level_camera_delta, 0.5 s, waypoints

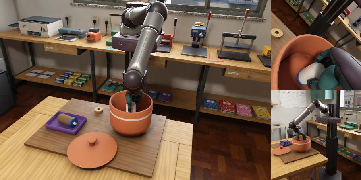R -3 575 857, 0 100 0, 6 0 100, 42, tips 16 18 124, 21 74 125, 4 76 125, -13 69 122, -27 71 109. Base. Camera 717, 2 49 87, 100 -4 0

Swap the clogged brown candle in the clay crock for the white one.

R499499500500499500515t499491500i500509500m500507500r500512500l500512500 B500500500
